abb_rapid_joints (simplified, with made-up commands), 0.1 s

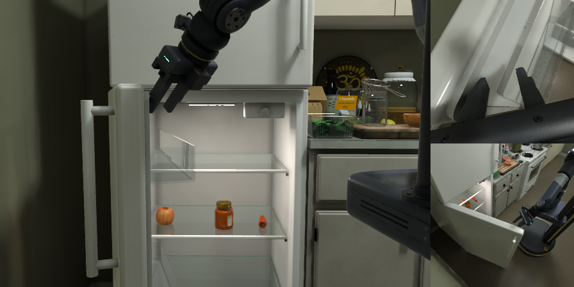R joints -77 29 96 -55 28 -101, 261 503 976, 50 46 -73, 67 -74 -1, 39. Torso joints 472. Camera -540 535 990, 98 -17 -11, -17 -99 0
MoveAbsJ [-77.3,29.3,96.1,-54.8,28.1,-101.3], v10, fine, tool0;
g_MoveTo 39.5;
Set_torso [472.1];

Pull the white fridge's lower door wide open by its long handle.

MoveAbsJ [-78.8,34.1,88.1,-50.7,31.0,-105.0], v400, fine, tool0;
